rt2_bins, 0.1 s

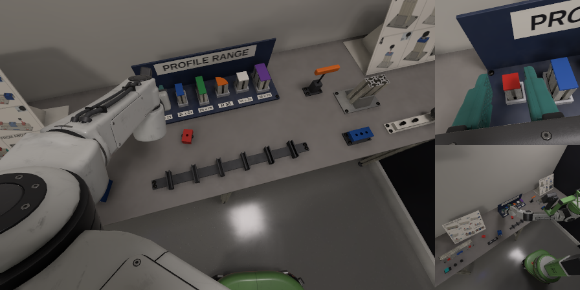R 896 381 123, 80 18 -57, 21 -98 0, 40. Base. Camera 498 193 653, 36 -1 -93, -4 -100 0

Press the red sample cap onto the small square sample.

0 128 128 128 128 127 127 146 128 128 128
